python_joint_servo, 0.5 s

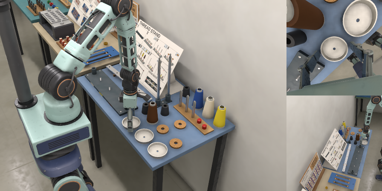R joints -15 48 1 128 -6 4 53, 365 92 21, 0 0 -100, -53 -85 0, 106. Torso joints 437. Base. Camera -187 -1024 1151, 38 69 -62, 87 -49 0
arm.servo_j([-0.256, 0.835, 0.011, 2.243, -0.112, 0.062, 0.930])
arm.gripper.move(0.106)
torso.move(0.437)
base.move(0.000, 0.000, 0.000)

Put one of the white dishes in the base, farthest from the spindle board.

arm.servo_j([-0.256, 0.835, 0.011, 2.242, -0.116, 0.063, 0.926])
arm.gripper.move(0.082)
